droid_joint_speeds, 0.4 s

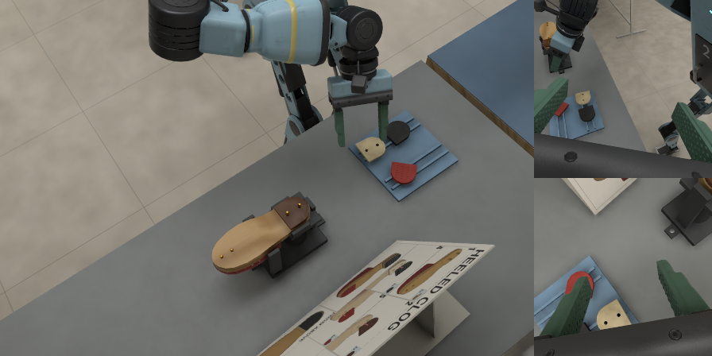R joints -37 126 58 129 -114 81 104, 483 -298 160, 48 -27 -84, -48 -88 1, 70. L joints 87 29 -32 105 -59 88 -50, 404 59 341, -34 -84 -43, -85 47 -25, 110. Torso joints 442. Camera 871 -737 1026, -43 24 -87, 59 80 -7

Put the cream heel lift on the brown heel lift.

[-0.31, 0.16, -0.10, 0.11, -0.45, -0.35, -0.08, 0.37, 0.00, 0.00, 0.00, 0.00, 0.00, 0.00, 0.00, 0.00, 0.000]
